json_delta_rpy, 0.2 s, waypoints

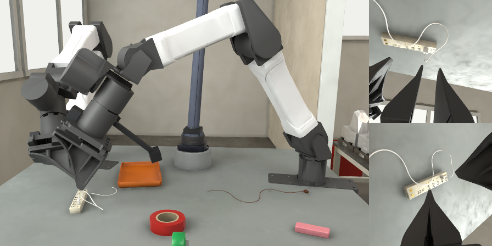R 275 -185 899, 55 35 -76, 73 24 64, 0. L 334 -144 912, 19 -54 -82, 95 33 0, 23. Camera 921 181 1160, -96 -21 -20, -22 98 1

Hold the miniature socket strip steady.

{"right": {"position": {"x": -1.9, "y": 2.5, "z": -13.5}, "rotation": {"roll": 0.2, "pitch": 0.8, "yaw": -0.1}}, "left": {"position": {"x": -4.2, "y": -2.8, "z": -8.0}, "rotation": {"roll": 0.0, "pitch": 0.0, "yaw": -0.2}}}
